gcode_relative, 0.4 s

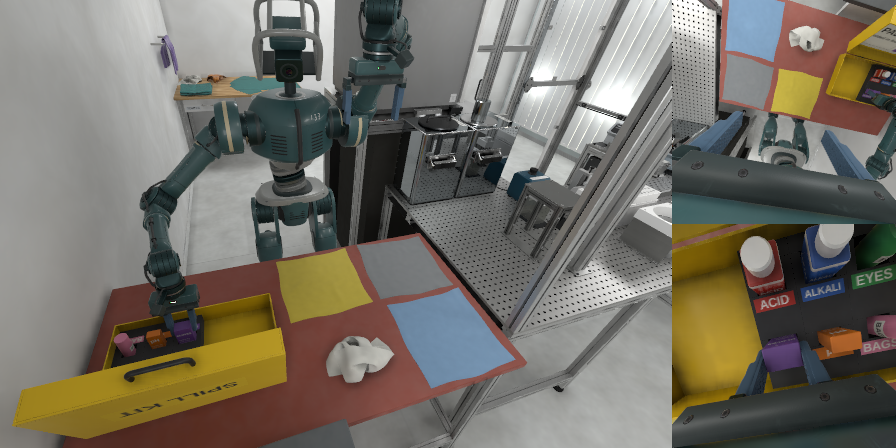R 506 -415 81, 21 0 -98, 0 -100 0, 43. L 445 111 606, 0 0 -100, 0 -100 0, 110. Base. Camera 1117 -199 843, -75 26 -60, 30 95 4

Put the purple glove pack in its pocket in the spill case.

T1 G91 G1 X0.0 Y0.0 Z0.0 A0.0 B0.0 C0.0 S56.5
